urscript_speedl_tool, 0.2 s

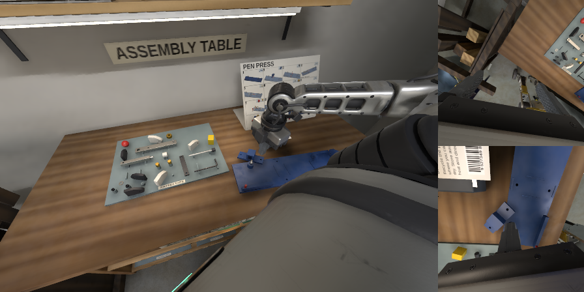R 156 402 339, 0 100 2, 54 1 -84, 0. L -530 96 9, 0 100 0, 79 0 62, 110. Base. Head -38 48. Camera 1347, 0 74 67, 100 0 0

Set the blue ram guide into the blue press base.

speedl(in_tool([0.000, 0.000, 0.000, 0.00, 0.00, 0.00]), a=5) # right
rq_move(254) # right
speedl(in_tool([0.000, 0.000, 0.000, 0.00, 0.00, 0.00]), a=5) # left
rq_move(0) # left
set_base([0.000, 0.000, 0.00])
set_head([0.00, 0.00])
